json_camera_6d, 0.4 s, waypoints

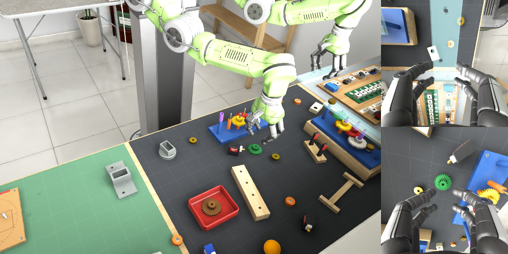R 231 22 902, 1 67 74, -69 -53 49, 31, tips 18 -23 147, 18 23 146, -18 23 147, -18 -23 147. L 499 -207 1044, -6 73 69, -48 -62 62, 38, tips 19 26 146, 18 -27 146, -18 -27 146, -18 27 145. Base. Camera 688, 6 -72 -69
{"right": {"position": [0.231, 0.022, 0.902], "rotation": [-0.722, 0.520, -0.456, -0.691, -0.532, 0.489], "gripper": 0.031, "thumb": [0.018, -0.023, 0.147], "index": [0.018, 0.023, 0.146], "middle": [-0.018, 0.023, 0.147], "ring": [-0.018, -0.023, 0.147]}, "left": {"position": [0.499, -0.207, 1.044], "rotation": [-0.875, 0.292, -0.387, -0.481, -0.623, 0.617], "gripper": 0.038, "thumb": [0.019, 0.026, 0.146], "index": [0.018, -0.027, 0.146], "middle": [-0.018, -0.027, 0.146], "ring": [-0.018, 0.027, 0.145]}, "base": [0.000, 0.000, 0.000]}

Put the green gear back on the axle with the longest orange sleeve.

{"right": {"position": [0.231, 0.041, 0.920], "rotation": [-0.705, 0.532, -0.469, -0.709, -0.511, 0.486], "gripper": 0.031, "thumb": [0.018, -0.024, 0.147], "index": [0.018, 0.023, 0.146], "middle": [-0.018, 0.023, 0.147], "ring": [-0.018, -0.023, 0.147]}, "left": {"position": [0.498, -0.208, 1.044], "rotation": [-0.875, 0.293, -0.386, -0.481, -0.622, 0.617], "gripper": 0.023, "thumb": [0.019, 0.004, 0.137], "index": [0.018, 0.007, 0.131], "middle": [-0.018, 0.007, 0.132], "ring": [-0.018, -0.008, 0.129]}, "base": [0.000, 0.000, 0.000]}
